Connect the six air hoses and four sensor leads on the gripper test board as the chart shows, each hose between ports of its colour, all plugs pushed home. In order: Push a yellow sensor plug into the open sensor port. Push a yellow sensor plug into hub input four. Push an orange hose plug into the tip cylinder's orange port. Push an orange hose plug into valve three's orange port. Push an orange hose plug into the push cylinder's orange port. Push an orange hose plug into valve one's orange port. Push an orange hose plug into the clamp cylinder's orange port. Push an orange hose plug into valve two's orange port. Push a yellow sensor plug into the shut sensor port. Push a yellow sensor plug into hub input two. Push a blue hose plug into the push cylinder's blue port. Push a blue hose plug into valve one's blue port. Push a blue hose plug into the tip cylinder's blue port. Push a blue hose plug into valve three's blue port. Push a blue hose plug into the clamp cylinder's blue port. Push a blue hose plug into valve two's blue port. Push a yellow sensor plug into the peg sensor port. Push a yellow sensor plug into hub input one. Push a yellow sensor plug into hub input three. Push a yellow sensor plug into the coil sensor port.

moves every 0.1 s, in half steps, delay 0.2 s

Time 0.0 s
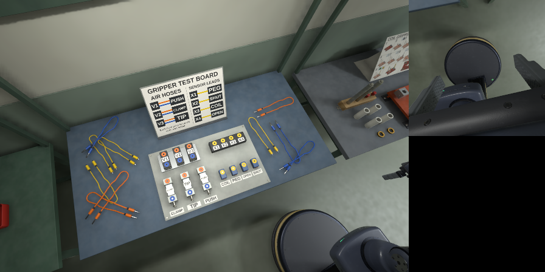C566 R718711300500600500589500545110e719635218

hold
B503502499
B510506497
B520511494
B531517492
B539522490
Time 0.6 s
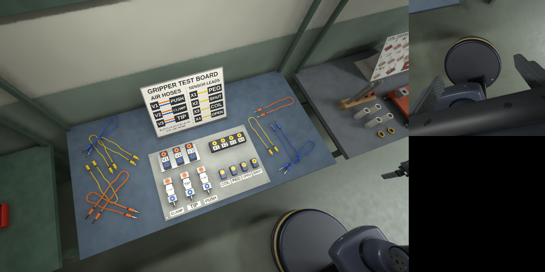C566 R716710302500600500590500544110e717635219

B546526487
B551528485
B555530485
B557531485
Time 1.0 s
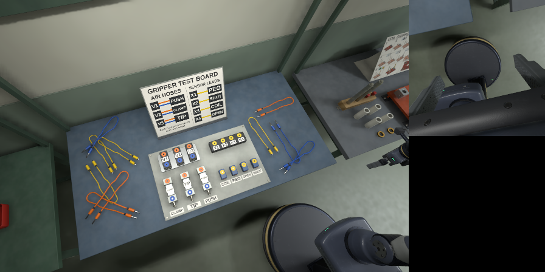C566 R703710314500600500591500541110e702635230

R500500500 B556530484
B553529485
B550527486
B544524488
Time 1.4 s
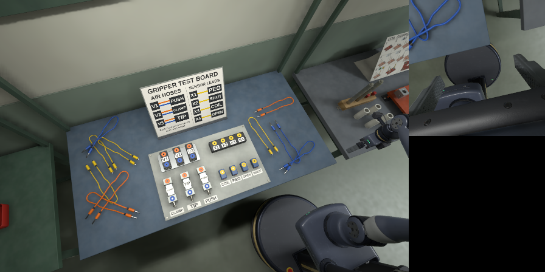C566 R685711331500600500593500537110e681635247

B537520490
B527516492
B518511494
B508504498
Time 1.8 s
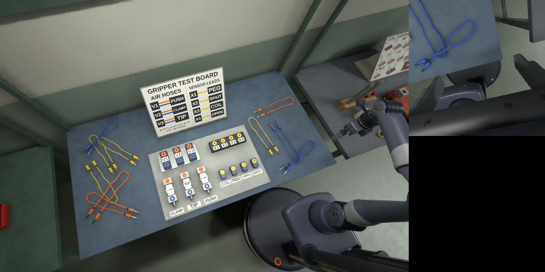C566 R673711345500600500594500533110e665635262

hold
hold
hold
hold
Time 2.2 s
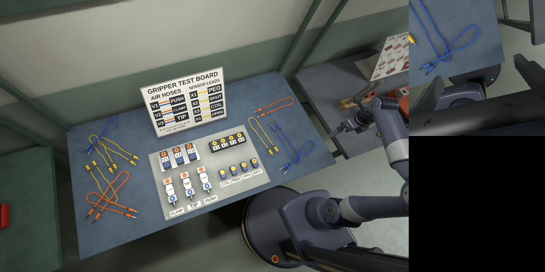C566 R671711347500600500595500533110e661635265

R484508498
R463518497500498500460
R445528494500496500460
R430536492500494500460
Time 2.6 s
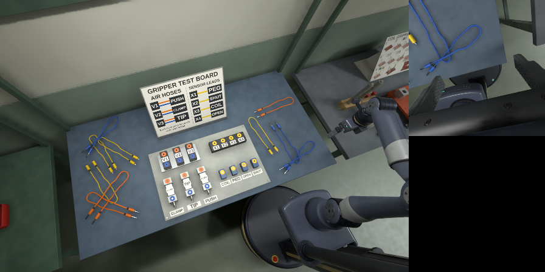C566 R668712347500600500594500533110e661635265

R414544492498492500460
R404548491494490499460
R401550486479490493460
R404552481464488485460
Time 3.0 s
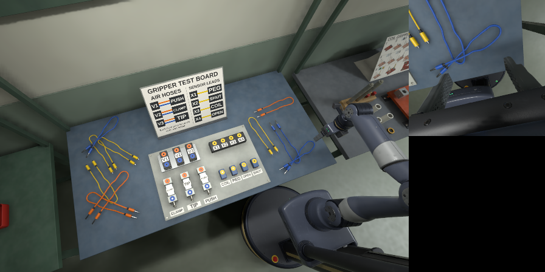C566 R652720345501600499593499538078e659635266

R406550481457488482461
R406550481457490480500
R409552485457494480500
R412556490459498480500
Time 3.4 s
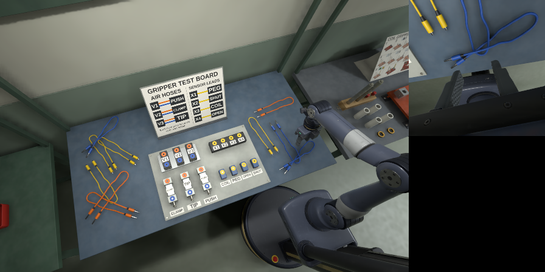C566 R631731341514595473589499546042e652639283

R419564499463500483500
R432568506472500486500
R451566513485500492500
R468558519
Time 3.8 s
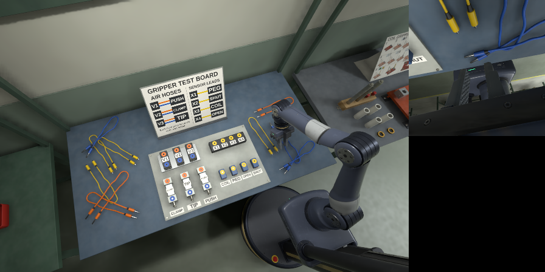C566 R612745340528581448588500548025e634653306

R482542517
R490526512500502502500
R495512505
hold
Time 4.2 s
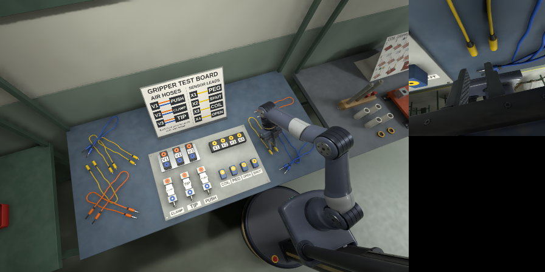C566 R605756344531577445588499548025e625664316

hold
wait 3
R504498499
hold
R504498497
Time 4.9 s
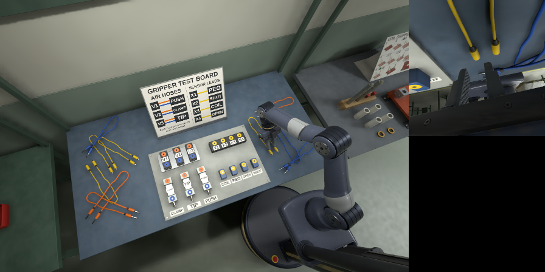C566 R604757344530578444588500547025e624666317

hold
hold
R503508495
R505518493502500502500
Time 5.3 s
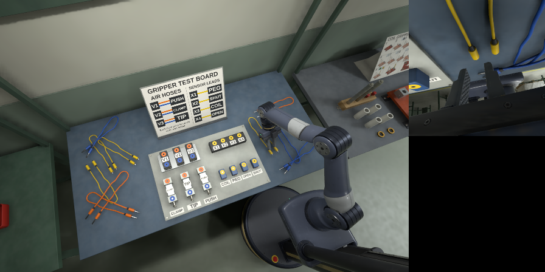C566 R605757344530578444588500547025e624666317

R507526489
R506530487
R505530489
R505526493
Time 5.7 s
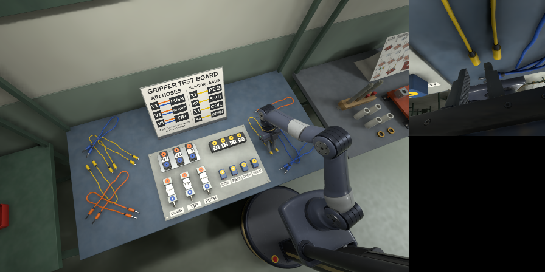C566 R605761343529578445588500547025e624666317

R505518495
R504512497
R502506498
hold
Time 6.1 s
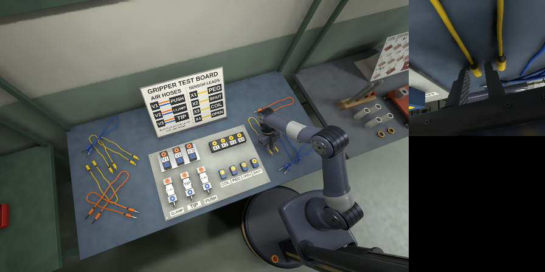C566 R606766341529578445588500547025e623667319

R502500498500500502475
hold
hold
hold
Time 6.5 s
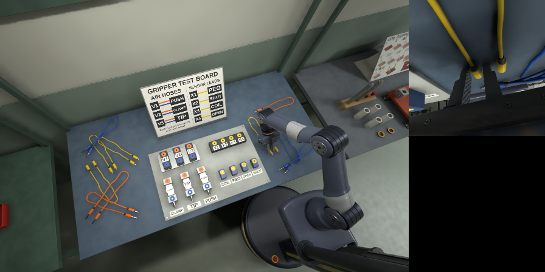C566 R606767342529579445588500547016e623668319

hold
hold
R502478498
R502452498
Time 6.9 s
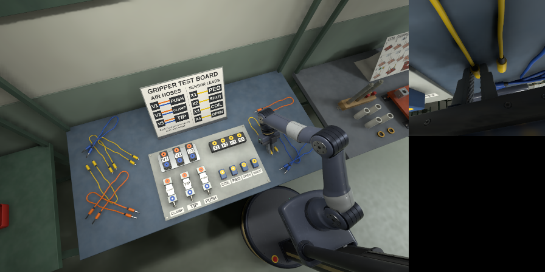C566 R606767341529578445588500547012e623668319

R502428500
R500410502504498501500
R501390506513498506500
R501380510524498513500
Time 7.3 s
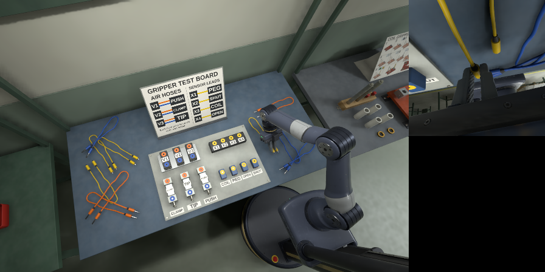C566 R606756341529579446588500547012e625663315

R500378516535498519500
R499376520546496526500
R499376522548496528500
R497374523548496528500
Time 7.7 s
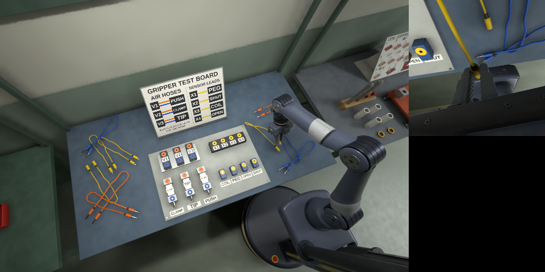C566 R606730344519592465587500549012e634649301

R497372525548496528500
R497374523548496528500
R497372523549496529500
R497368525549496529500
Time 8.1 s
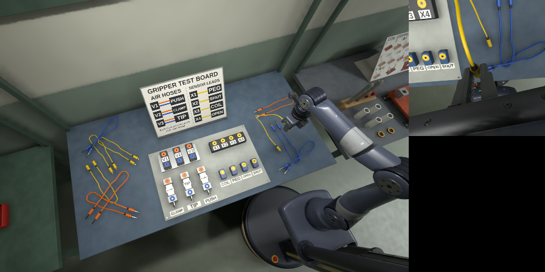C566 R605702349499600501586500552012e648638280

R497370525547496530500
R497370525547496530500
R500370528547496530500
R502388530545498530500
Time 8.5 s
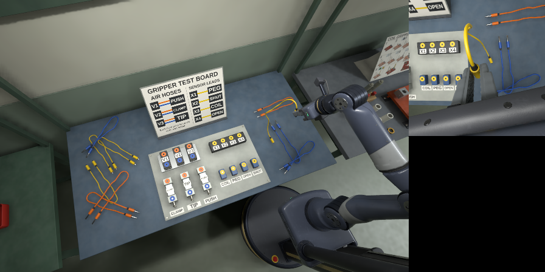C566 R604674354477590536584500554012e658635264

R504468530538498525500
R501550520529498520500
R481592493518498514500
R460596459509500505500
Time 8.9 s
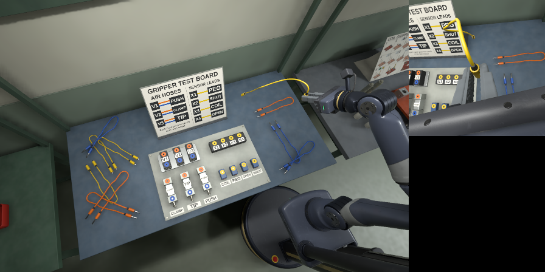C566 R604659360459569560583500556012e663635253

R438574432
R424552418
R419536414500498500500
R419530414
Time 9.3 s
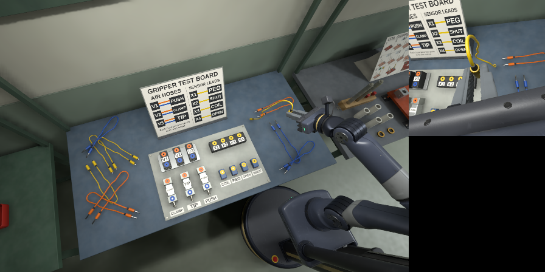C566 R594677351457563564583499556012e669637247

R419534414
R422548416
R431570427
R445592441
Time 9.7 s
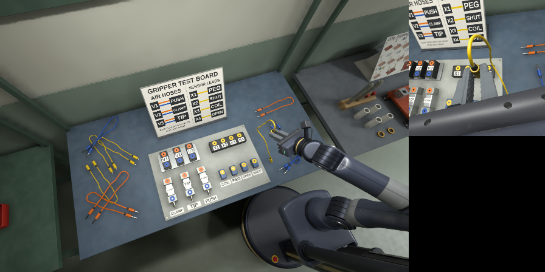C566 R576684332456563564582499557012e673637251

R464610463
R483620480
R495624491
R502618498498500500500
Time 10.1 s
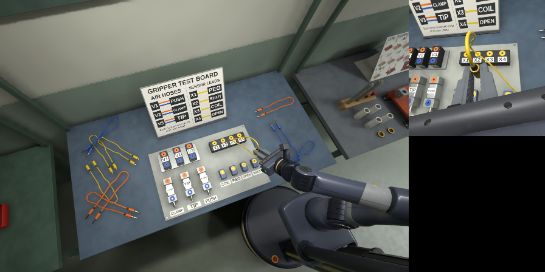C566 R565705321456563564582499557012e665635258

R504606499
R504596499
R504584499
R504580499
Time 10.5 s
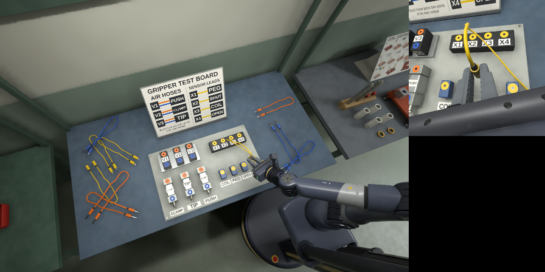C566 R565730320456563564582500557012e650636263

R504566499
R502552502
R502536502
R502522500
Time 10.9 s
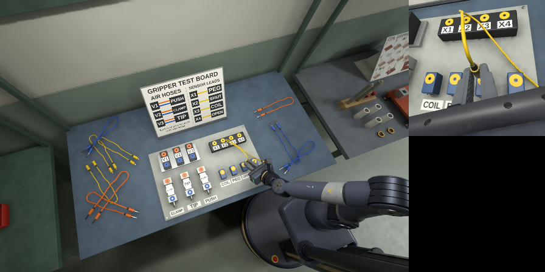C566 R565746320456563564582500557012e636639268

R502510500
hold
hold
hold
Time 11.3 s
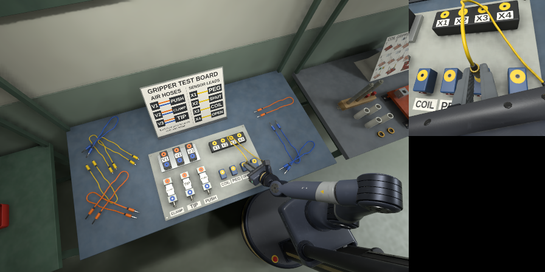C566 R565751320456563564582500557012e630641270

hold
hold
R502500502
hold
R502498502
R502498502
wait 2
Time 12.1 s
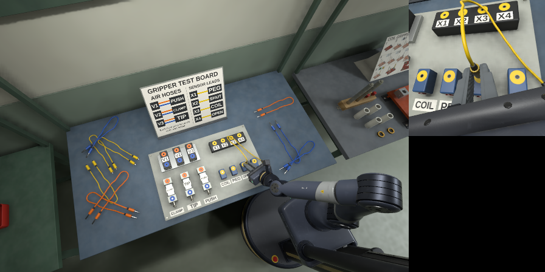C566 R565751321456563564582500557012e630641270

R500504502
R499508504
R499508504
R500510502
R502510500
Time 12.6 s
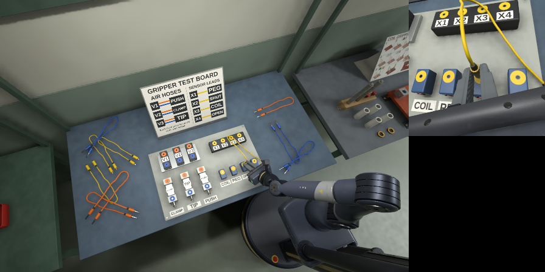C566 R564752321456563564582500557012e629641270

R502510500
R502510500
R502510500
hold
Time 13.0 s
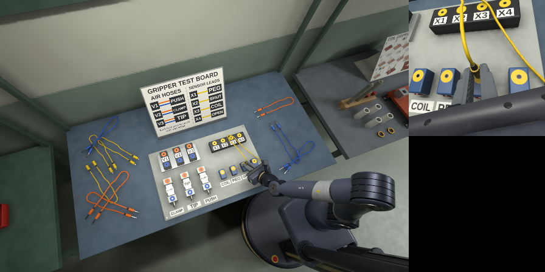C566 R564754321456563564582500557012e626642271

hold
hold
R502510500
R502516500
R502518500
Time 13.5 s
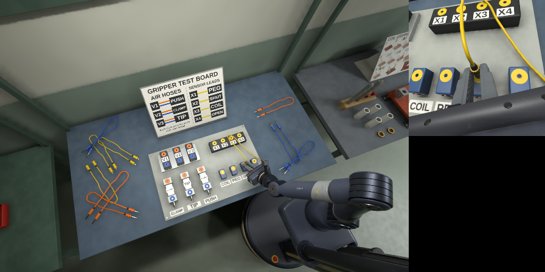C566 R564754321456562564582500557012e626643271

R502520502497500496500
R502516502
hold
hold
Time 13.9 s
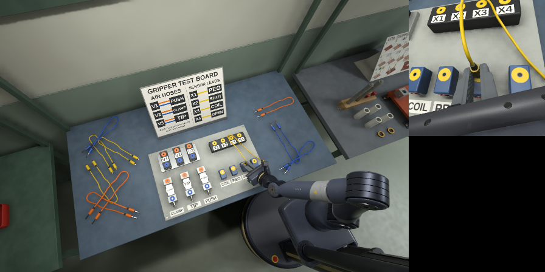C566 R564756321456562565582500557012e624644272

R502510502
R502504502495500497512
hold
hold
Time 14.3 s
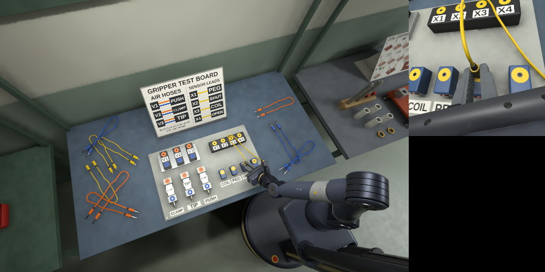C566 R564756321456562565582500557012e624644272

hold
R502498500
hold
hold
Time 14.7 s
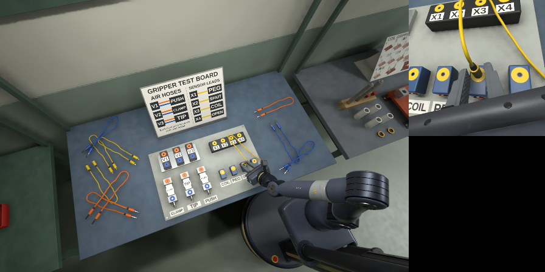C566 R564756321456563564582499557024e624644272

R512484486
R520468473
R522448469
R518438473
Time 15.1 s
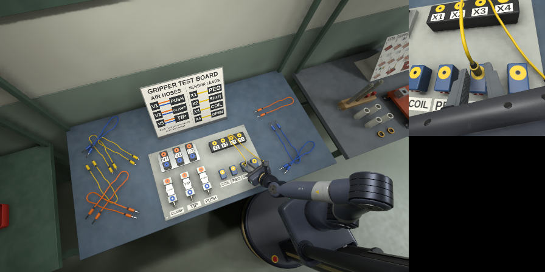C566 R566754319457564564582500557024e626643271

R514442482495500497500
R511454490491500495500
R510462497489500493500
R512468500489500491500
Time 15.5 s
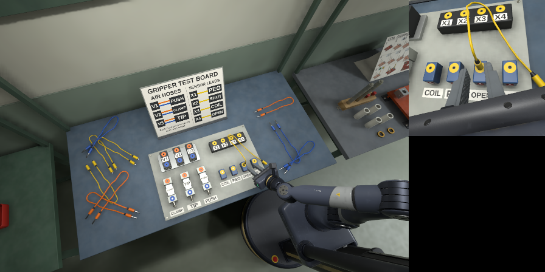C566 R569742314458566562582499557024e641637265

R523472503486500490500
R531478506484498490500
R536488509484496490500
R534494509487492492500
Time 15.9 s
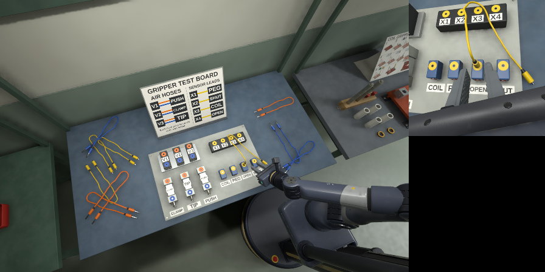C566 R573735314462574556582500557024e652636262

R534498509489488491500
R536502509488488490500
R536504511488488490500
R536506511488486490500
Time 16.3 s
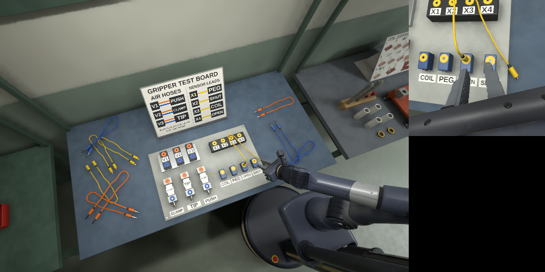C566 R580734316464582545578500562024e660635259

R540510513486484488500
R544514514486482486500
R547518516491480491500
R547522516497480496500
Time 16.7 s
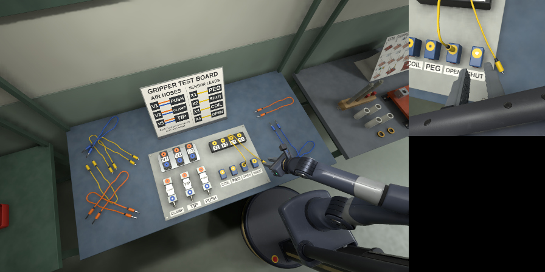C566 R589736319467589533571500570024e662635258

R545532516500480498500
R540542514500482498500
R528556510502488500500
R515566504502494500500
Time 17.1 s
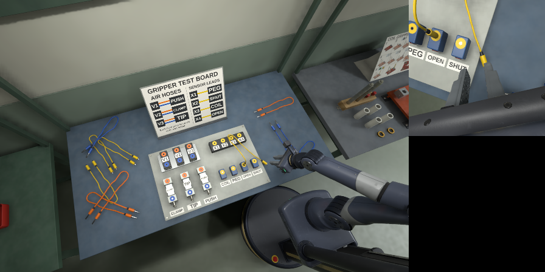C566 R598743322465590525560501580024e661635259

R507556503
R504538501
R504520499
hold
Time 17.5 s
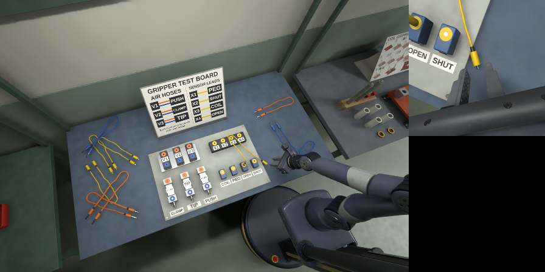C566 R601755323464590524556500583024e654636267

hold
R500498500
R498500500
R492508503
R487518508
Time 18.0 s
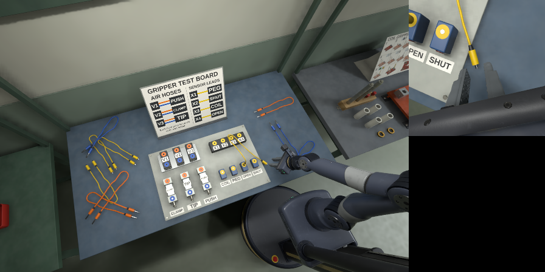C566 R601756323464590524556500583024e652636269

R482528513
R480534513498502498500
R481532509
R487528508
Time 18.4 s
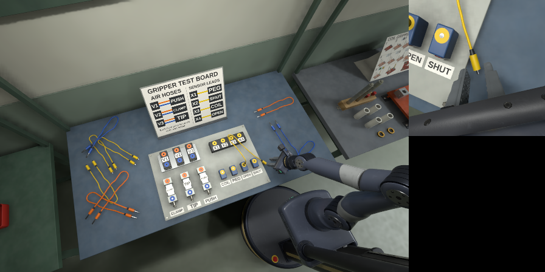C566 R598760325464590524556500583024e648637274

R495522505
R500514502
R500510500502500500475
hold
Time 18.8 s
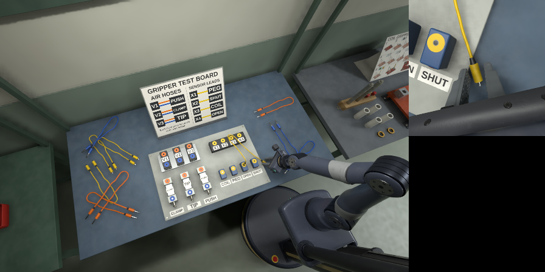C566 R595766326465591524557500582024e642640281

hold
hold
hold
hold
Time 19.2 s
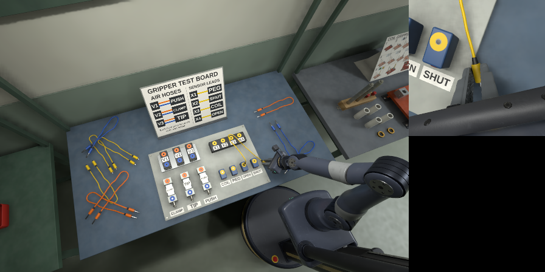C566 R594766326465590524557501582013e641640281

hold
hold
R502496502
R503480506500500500500
R509456519
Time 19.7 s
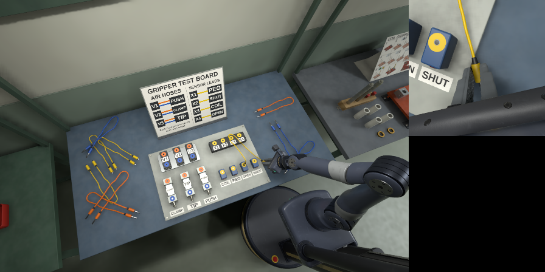C566 R594766326465590524557500582013e641640281

R517442534498496500500
R525454549497484496500
R531478560495468491500
R536494568494454487500
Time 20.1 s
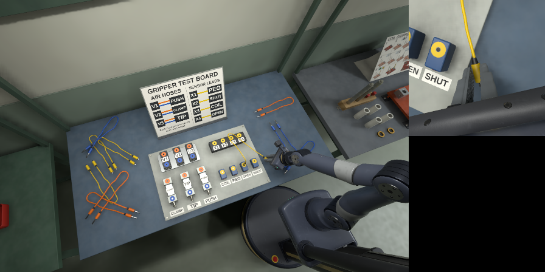C566 R596758330465591523556501583012e647638277

R539502573496446484500
R541510573496444484500
R538522567498450484500
R530540554501468490500
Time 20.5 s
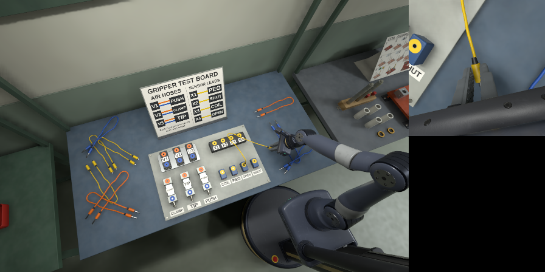C566 R603756345468594509526500596012e647640287

R519552536501486496500
R510548515
R503534504
R502516498
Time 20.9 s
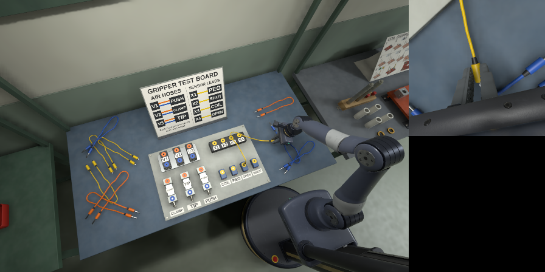C566 R610764357474597500501500600012e645647302

hold
hold
R499502496
R497492494
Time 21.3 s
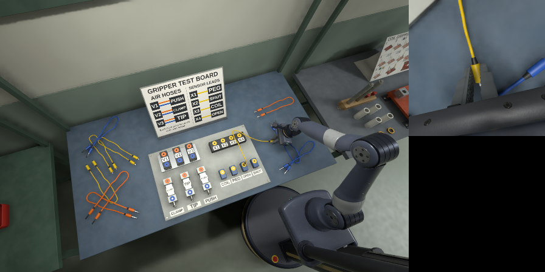C566 R610767357474597501501500600012e644648304

R497476492
R497462494
R496464488
R494472483498502500500
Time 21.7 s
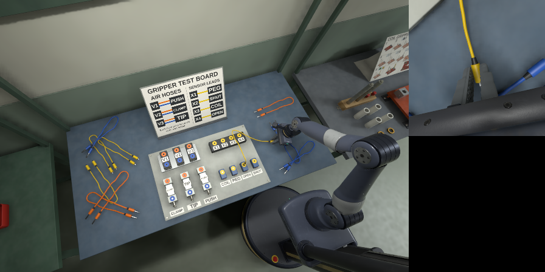C566 R610765357474597500501500600012e645647302

R494482483498504500500
R494490489500504502500
R497494494
hold
